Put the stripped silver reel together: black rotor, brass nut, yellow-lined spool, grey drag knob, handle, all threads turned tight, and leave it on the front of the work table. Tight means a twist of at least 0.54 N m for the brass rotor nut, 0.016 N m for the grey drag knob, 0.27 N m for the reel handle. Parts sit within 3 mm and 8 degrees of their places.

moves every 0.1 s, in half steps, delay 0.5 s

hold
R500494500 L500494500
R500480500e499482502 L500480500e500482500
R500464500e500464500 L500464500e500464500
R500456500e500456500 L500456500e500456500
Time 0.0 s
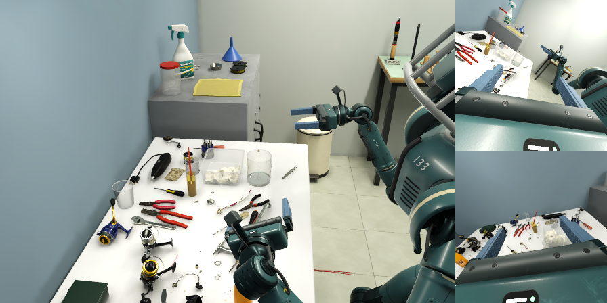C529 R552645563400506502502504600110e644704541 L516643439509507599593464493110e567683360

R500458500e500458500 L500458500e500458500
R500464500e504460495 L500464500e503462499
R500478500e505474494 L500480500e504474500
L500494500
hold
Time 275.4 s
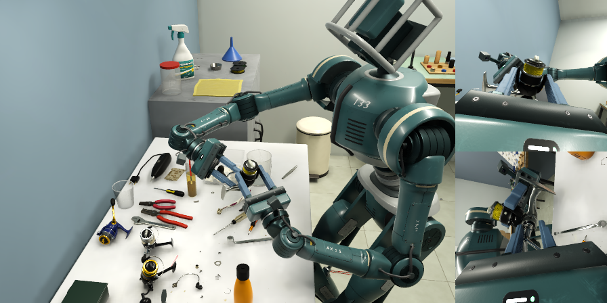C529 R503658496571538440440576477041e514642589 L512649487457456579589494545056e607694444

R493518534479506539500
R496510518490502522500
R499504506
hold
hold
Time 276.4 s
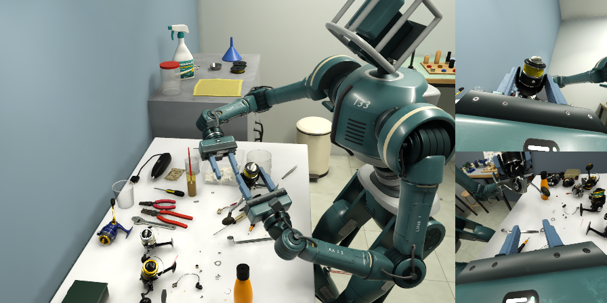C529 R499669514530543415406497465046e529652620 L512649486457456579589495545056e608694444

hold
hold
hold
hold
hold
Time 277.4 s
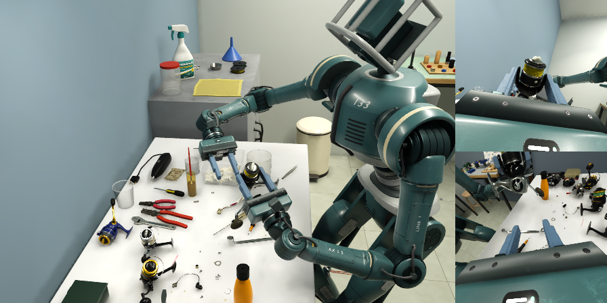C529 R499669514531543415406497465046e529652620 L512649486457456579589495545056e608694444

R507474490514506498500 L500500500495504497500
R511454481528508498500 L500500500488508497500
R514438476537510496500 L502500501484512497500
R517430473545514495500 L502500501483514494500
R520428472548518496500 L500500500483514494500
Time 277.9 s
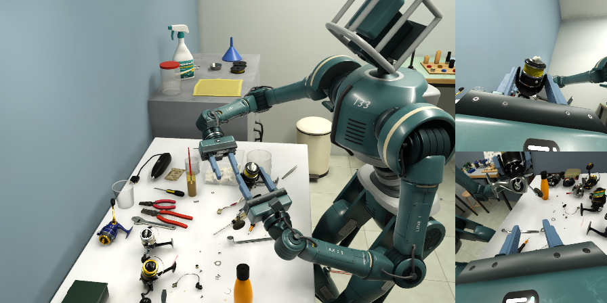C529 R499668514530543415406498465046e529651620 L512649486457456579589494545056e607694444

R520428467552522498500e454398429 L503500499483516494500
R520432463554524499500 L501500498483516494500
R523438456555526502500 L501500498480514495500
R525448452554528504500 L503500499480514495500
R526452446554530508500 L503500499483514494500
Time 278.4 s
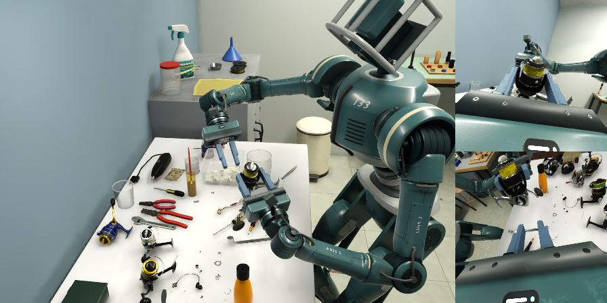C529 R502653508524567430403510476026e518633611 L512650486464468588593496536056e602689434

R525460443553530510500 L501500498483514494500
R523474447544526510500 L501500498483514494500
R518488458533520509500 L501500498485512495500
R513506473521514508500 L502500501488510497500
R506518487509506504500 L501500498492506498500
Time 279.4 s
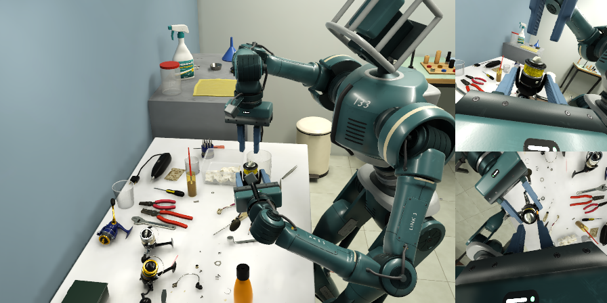C529 R514633485500600500404500529026e517595559 L513650486488500599599494512056e589676421

hold
hold
hold
hold
hold
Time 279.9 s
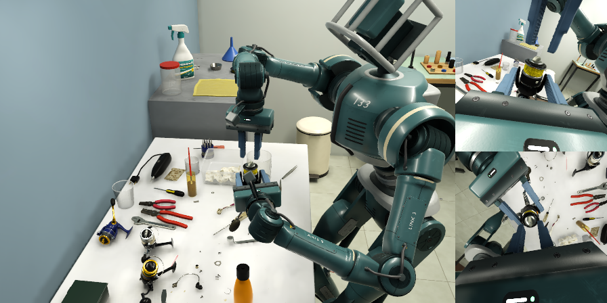C529 R514636485500600500404500529026e517596559 L513650486488501599599494512056e589676421

hold
R501506498501504498496
R502512496502508496494
R502516496501510498500
R501516498500510500500
R500512500500508500500
R500510500500506500500
R500508500
R500506500500502500497
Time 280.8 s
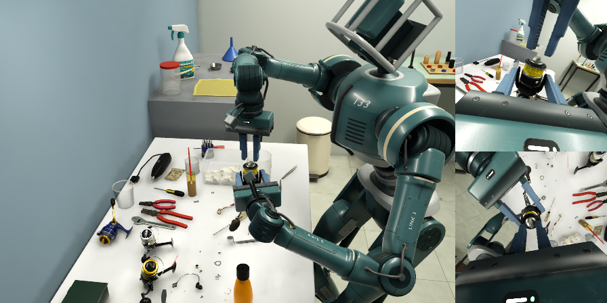C529 R514638484502600501406501534020e517597558 L513650486488501599599494512056e589676421

hold
hold
R500502500500500500483
hold
hold
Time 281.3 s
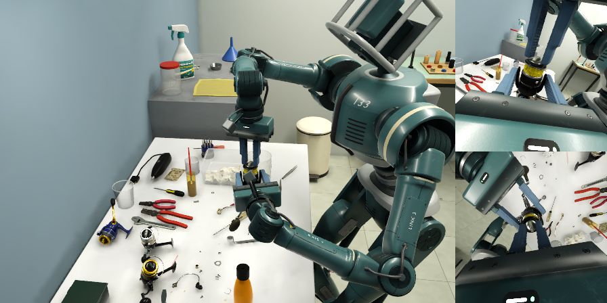C529 R514641484502600500408501539017e516598558 L513650486488502599599494512056e589676421

hold
hold
hold
hold
hold
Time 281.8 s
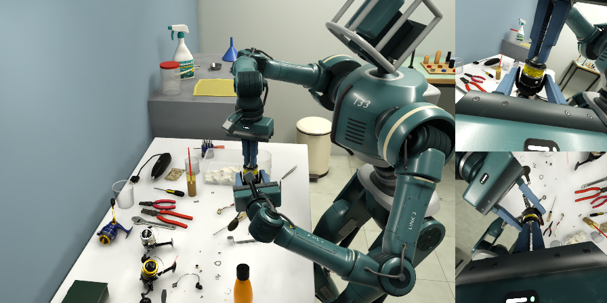C529 R514641484502600500408502539005e516598558 L513650486488502599599494512056e589676421

hold
R499494502
R499490502
R500486500
R500484500
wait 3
R500490500
R500488500
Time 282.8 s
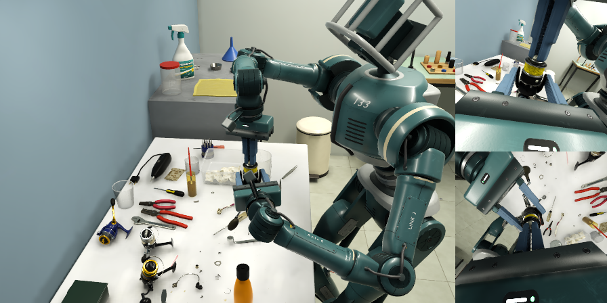C529 R514639484502600500408502539005e517597558 L513649486488501599599494512056e588676421

hold
R500490500
hold
hold
R500488500
R500486500
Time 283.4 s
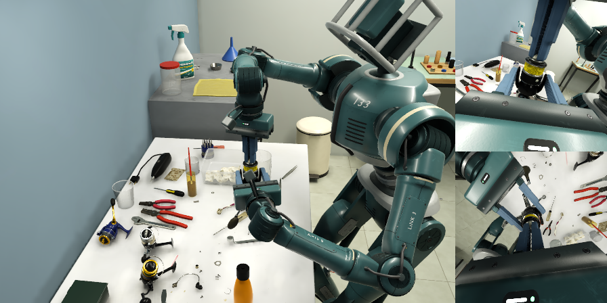C529 R514638484502600500408501539004e517597558 L513648486488500599599495512056e588676421

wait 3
R500494500
R502500501
R502506501
R500510500
R500514500
R502514501
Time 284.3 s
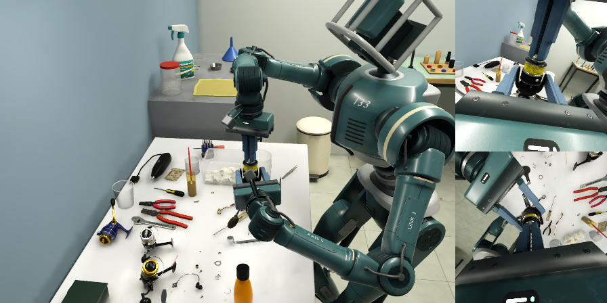C529 R514638484502600501408501539004e517597558 L513648486488499599599495512056e588676421

R502510501
hold
hold
hold
hold
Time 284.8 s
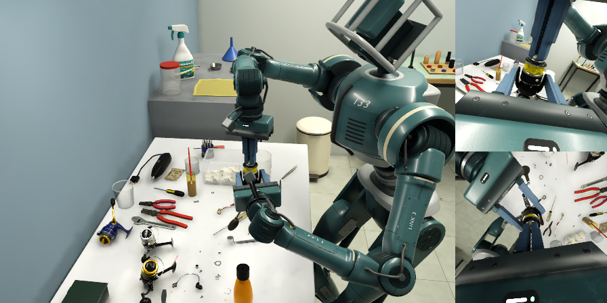C529 R514640484502600500408502539004e516598559 L513650486488501599599494512056e589676421

hold
R500502500500474500500
R500502500500446500500
R500502500500424500500
R500502500498406499500
R500502500498394499500
R502502501499388497500
R502502501501384498500
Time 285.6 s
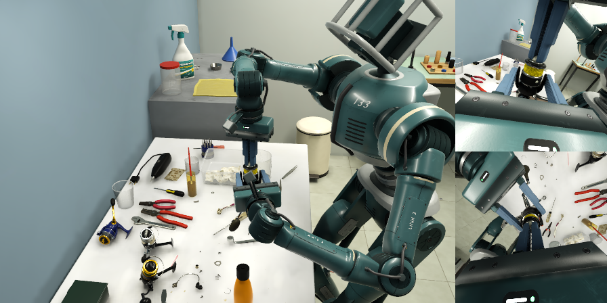C529 R514641485502600500404502526004e516599558 L513650486488501599599494512056e589676421

R500502500499382497500e503496499
R500502500499386497500e504488502
R500500500498386499500
R500502500498384499500
R500504500498384499500
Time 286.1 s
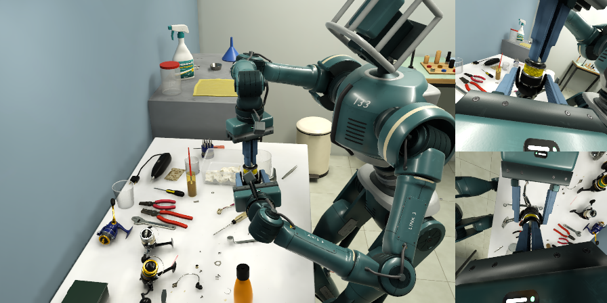C529 R514641485501600500423501437004e515602558 L513650486488501599599494512056e589676421

R500502500498384499500e502492501
R500502500498386499500
R500500500498394499500
R500502500500406500500
R501502498500428500500
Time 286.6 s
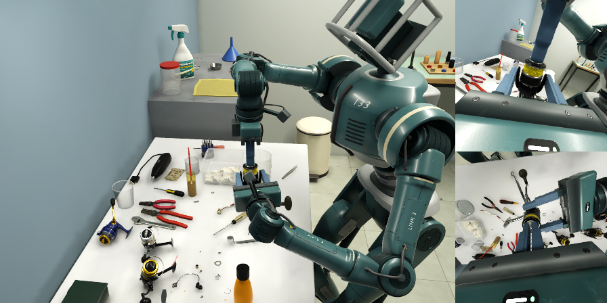C529 R514641485501600500522500402004e515602558 L513650486488501599599494512056e589676421

R501502498501448498500
R500502500499472497500
hold
hold
hold
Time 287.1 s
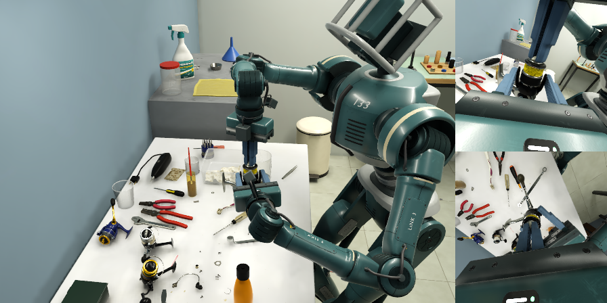C529 R514641485500600500593500463004e515602558 L513650486488502599599494512056e588676421

hold
hold
hold
R501502498500502500526
hold
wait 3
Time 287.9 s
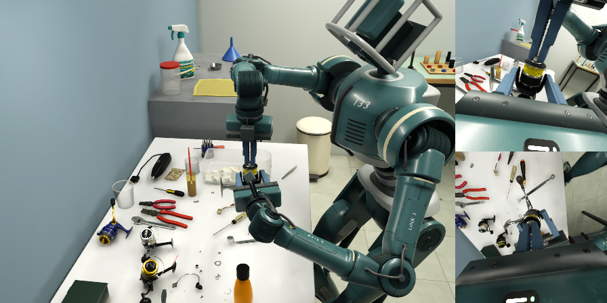C529 R514641485501600500598499481004e515603558 L513650486488502599599494512056e588676421

R502500501500500500500
hold
R500498500
R500494500
R500490500
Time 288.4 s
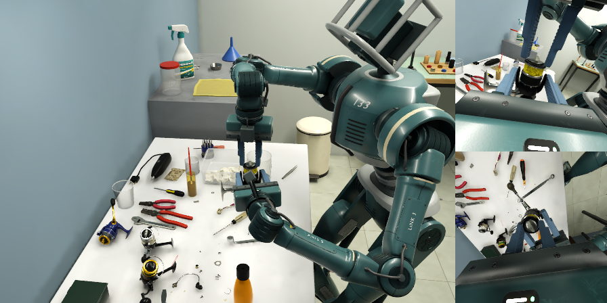C529 R514641484501600500598499480030e515603558 L513650486488502599599494512056e588676421

R498480504500502500500
R496466509498508499500
R488464525493522497516
R477472549485542495500
R467484569480562491500e481504604
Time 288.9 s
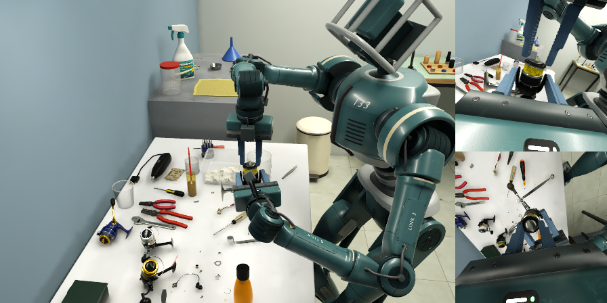C529 R514640485501600500598499480030e515602558 L513650486488502599599494512056e588676421

R461496581476576486500
R462500584474580481500
R463504582474580476500
R467508573476580471500
R473510567477580465500
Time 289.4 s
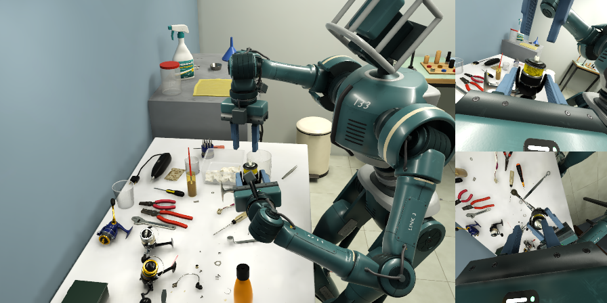C529 R509632495503599489587492451046e513601572 L513650486488502599599494512056e588676421

R480514557477578460500
R486518549478576458500e534530587
R493526537479572452500
R500532527478568448500
R507540519480566444500
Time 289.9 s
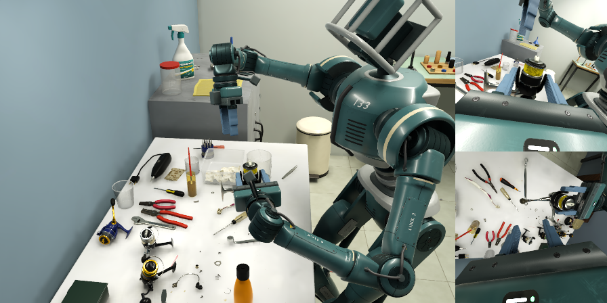C529 R500634516508591460524460412046e515611605 L513650486488502599599494512056e588676421

R512544508481564442500
R521552497479560437500
R527558491479556432500
R532562484480552431500
R536566480481548429500
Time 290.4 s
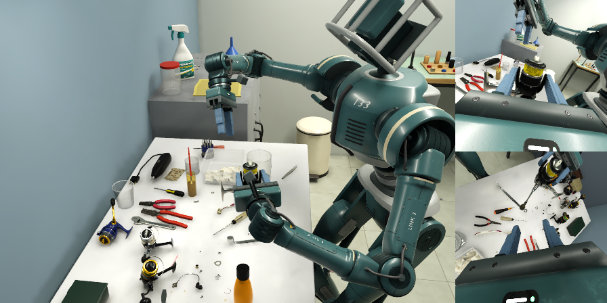C529 R498641526511576435444451433046e525621626 L513650486488502599599494512056e588676421

R538566476482542427500e520530514
R539566474484538428500e516534508
R533556478487530439500e513538502
R523538484489520457500e509530500
R513522491494510475500
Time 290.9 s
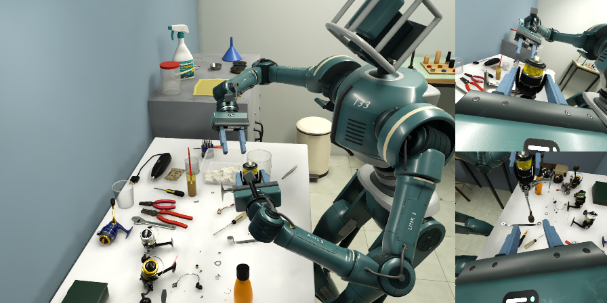C529 R506658522513552416402496482046e534631635 L513650486488502599599494512056e588676421

R506508496498504490500
hold
hold
hold
hold
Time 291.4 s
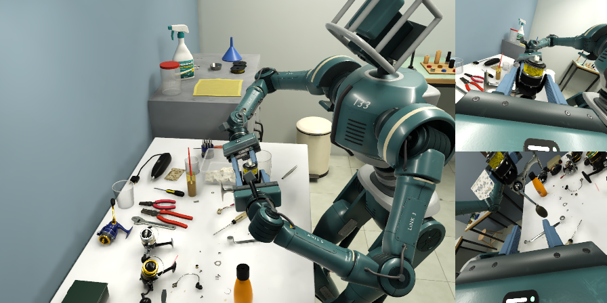C529 R513671517513535407410543503046e537639636 L513650486488502599599494512056e588676421

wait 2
R494500499498494504500
R487500496499488506500
R475502492499480511500
R468500489498472514500
R468500484496472513500
R476504480497476512500
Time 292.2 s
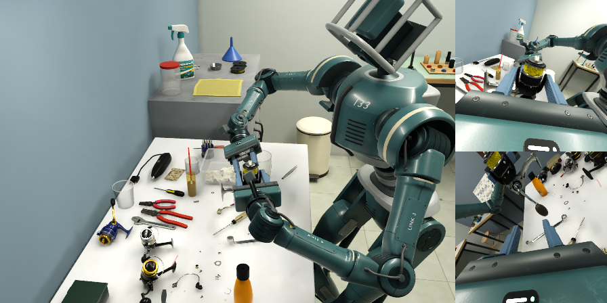C529 R513671517514534407410543502046e537640635 L513650486488502599599494512056e588676421

R490508475498484508500
R501512470500492504500
R508514469
R511512472
R509508482
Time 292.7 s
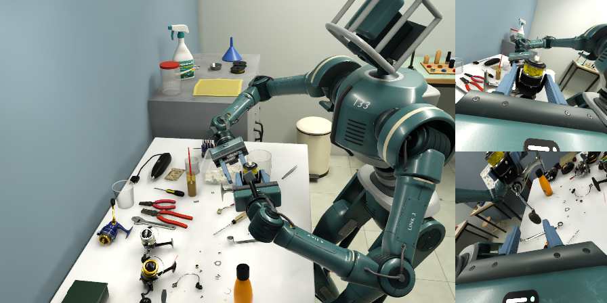C529 R506671514531535412408533480046e529644625 L513650486488502599599494512056e588676421

R506504487500500500460
R503502495500500500460
R501502498500500500460
hold
hold
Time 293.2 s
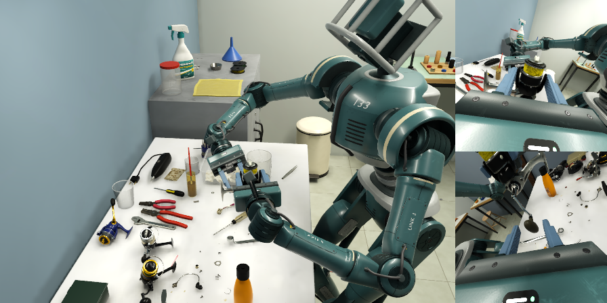C529 R507674506534535413408531477046e526647619 L513650486488502599599494512056e588676421

hold
R499500502
hold
hold
hold
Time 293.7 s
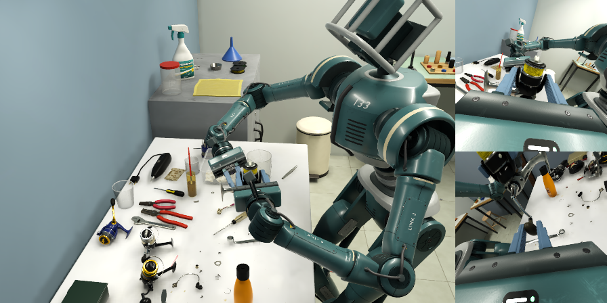C529 R507675505534535413408531476019e526647618 L513650486488502599599494512056e588676421

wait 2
R512502503508500473500
R525500508514500447500
R540496510516500439500
R548486512515498441500
R549468513515498445500e499482511
R543450512514498458500e499474515
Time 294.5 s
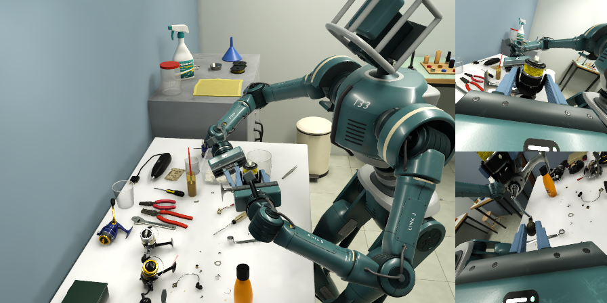C529 R508675506536534413411539477019e526647618 L513650486488502599599494512056e588676421

R527436508507498477500e498474513
R505430503
R482430496
R463438489
R443456484500502500500
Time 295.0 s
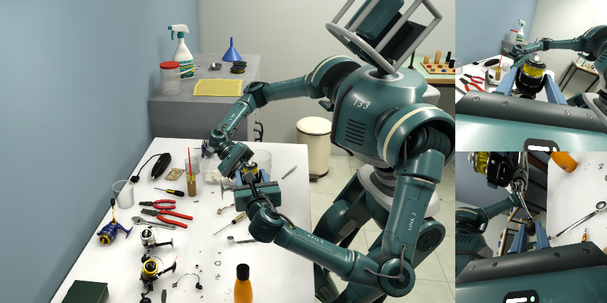C529 R520668509551522417443581486019e526645620 L513649486488500599599494512056e588677421

R433476482
R431498478
R433520477 L502498505500502500500
R443542480
R458558482
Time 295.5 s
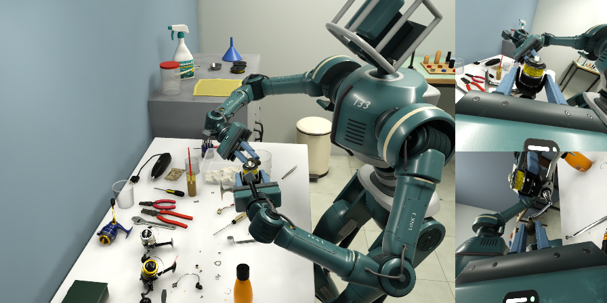C529 R515652508554520418446583485019e523639618 L513650485488501599599494512056e589676421

R481570489 L501498507
R501574494e506526492
R526570501e512524508
R545558508
R562542514
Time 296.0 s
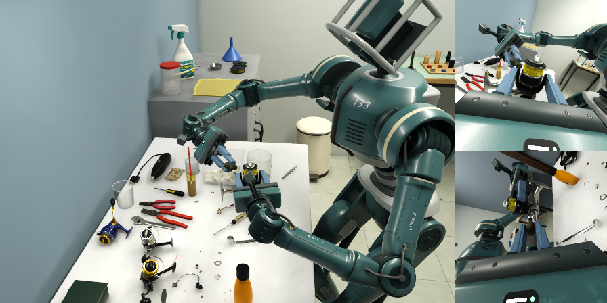C529 R499658504554520418447583485019e518642606 L513650485488502599599494512056e588676421

R569518518
R567494517
R563472517
R549452514
R532438511
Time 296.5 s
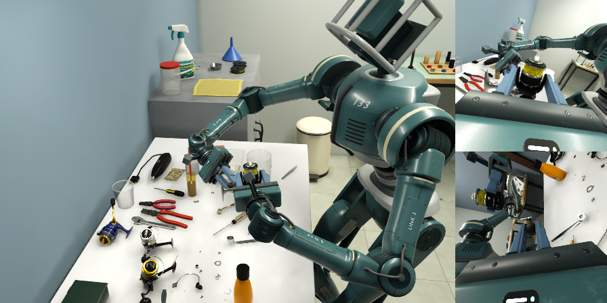C529 R506674505552521417446583487018e522648610 L513650486489502599599494511056e588676421

R511432505
R492430498
R469438492e481474484
R453450487e477480474
R440470482e474490461
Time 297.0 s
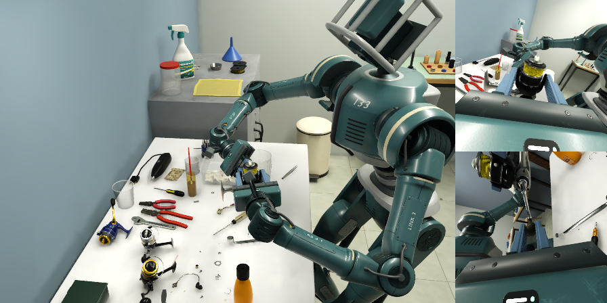C529 R521665509552521417446583487019e526644621 L513650486489502599599494511056e588676421

R433490479e475498455
R434514480
R442532481
R460538485
R480538491
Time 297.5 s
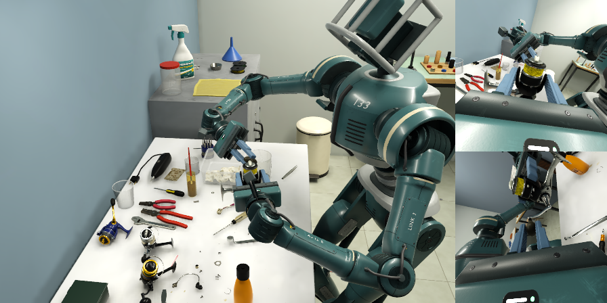C529 R512651507553521418446583487018e522638616 L513650485488501599599494512056e588676421

R491534496
R497530496
R501530498
R504528497
R505520498
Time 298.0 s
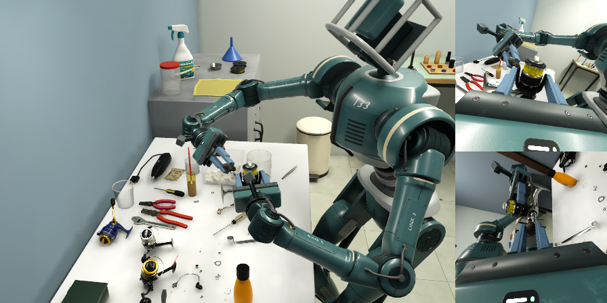C529 R499657504553520418446583485018e518641607 L513650485489503599599494512056e588676421

hold
hold
hold
hold
hold
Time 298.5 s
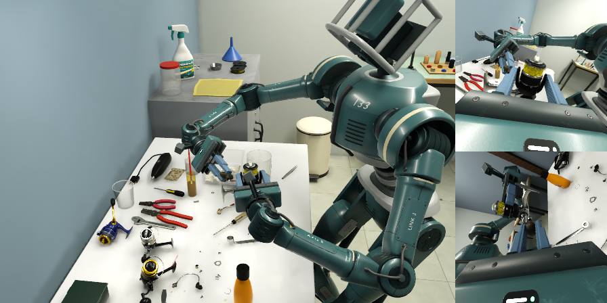C529 R498662503552520417446583486018e518644606 L513650486489502599599493511056e588676421

hold
R504516500
R507528499
R515540501
R527544504
R544544510
R559538515
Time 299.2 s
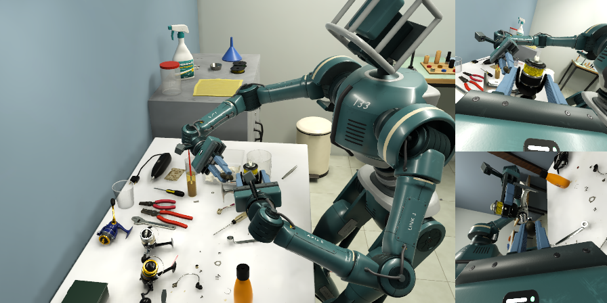C529 R498663503552520417446583486018e518644606 L513650486489502599599493511056e588676421

R569518518497496501500
R568496519496496505500e520494545
R562472519493496519500
R549456514491498533500
R531442508488498539500
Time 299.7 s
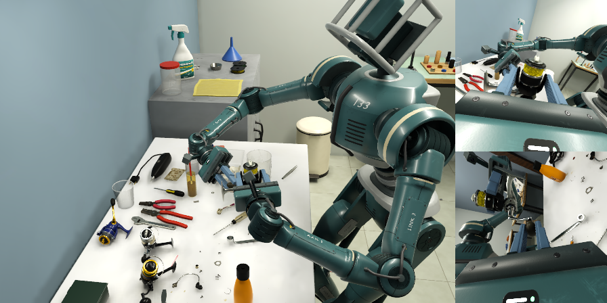C529 R506674505551521417445583488018e522649610 L513650486489501599599494511056e588676421

R513436504488496539500
R492434498488496539500
R475440492489496537500
R468456489489496537500
R468474487488498539500
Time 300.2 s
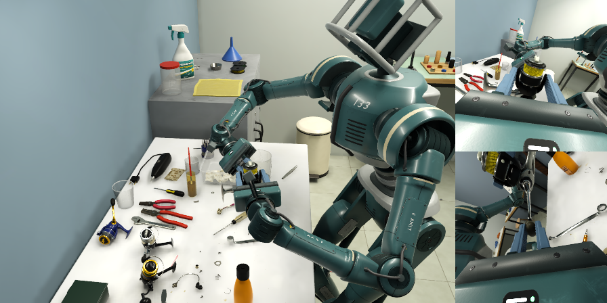C529 R520665509546527416429568483018e527643623 L513650486489502599599493511056e588676421

R472486489488498539500
R476494491488498539500
R476498491487500540500
R477500491489502537500
R486500493494502522500
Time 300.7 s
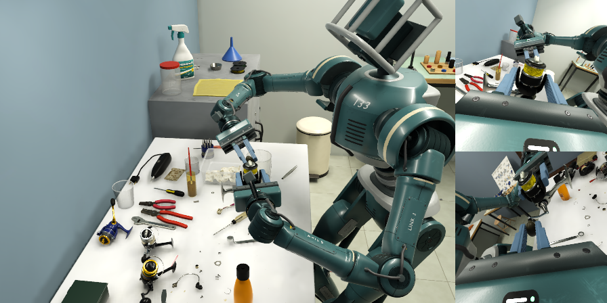C529 R514652508535535413409535478018e526636624 L513649485488501599599494512056e588676421

hold
hold
hold
hold
hold
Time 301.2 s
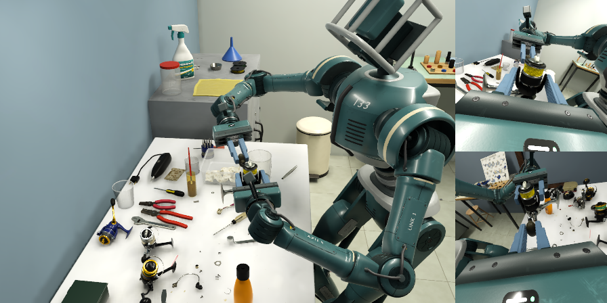C529 R508651506524537410403502475018e526637624 L513650485488501599599494512056e588676421

R497504496502500501511
Re496492498
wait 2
R500502500498500499500
R501504498496500500500
R502508492490498502500
R503514484481496502500
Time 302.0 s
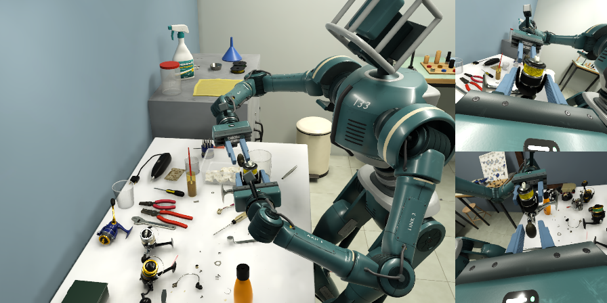C529 R508651506524537410403501475029e526636624 L513650486488502599599494512056e588676421

R503520475470494503500
R506526469463492504500
R507526468460492505500
R508524469462492506500
R508520470470494503493
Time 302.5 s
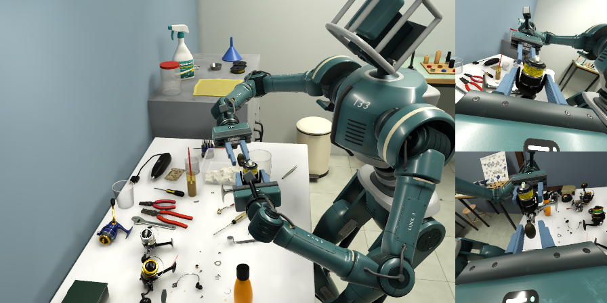C529 R508652504524532409403499474029e526641623 L513650486489502599599494512056e588676421

R508512475479496501500
R508506479488498501500
R505502485
R502500492500500500478
hold
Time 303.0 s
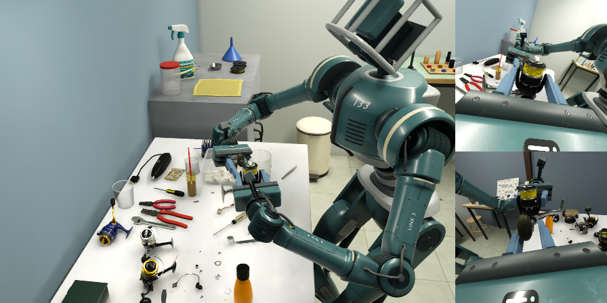C529 R510659496531502405406485470029e531663613 L513650486489502599599494512056e588676421

hold
hold
hold
hold
hold
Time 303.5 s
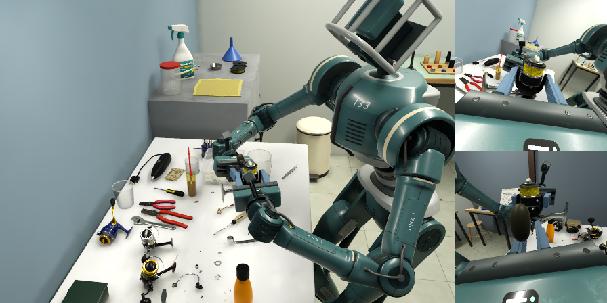C529 R511660492532495405406483469011e532666609 L513650486489502599599494512056e588676421

hold
hold
R498500499515498459500
R495500497529496416500
R492500498534494401500e478464505
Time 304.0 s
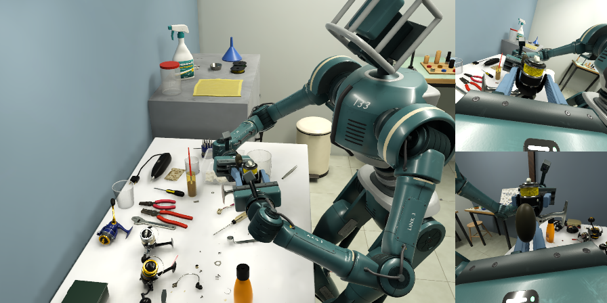C529 R511660492532495405406483469008e532666609 L513650486489502599599494512056e588676421

R494502499535494399500
R494504499535496399500
R495504497533496407500
R496502498520498443500
hold
hold
